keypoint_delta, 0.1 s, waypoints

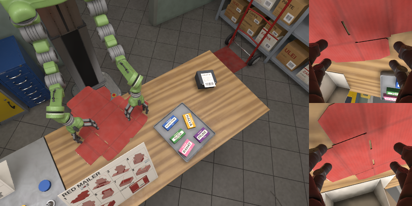R -351 1106 373, 41 90 -11, 75 -27 61, 109, tips 19 -62 147, 18 62 146, -18 62 147, -18 -62 146. L -67 1110 505, 1 92 -39, 86 19 48, 108, tips 18 62 147, 18 -62 147, -18 -62 147, -18 62 147. Base. Camera 2009, 4 88 47, 100 -4 0

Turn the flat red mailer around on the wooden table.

R505516496498500497504498502t500500500i500500500m500500500r500500500 L501516495498498497505500501t500500500i500500500m500500500r500500500 B500500500
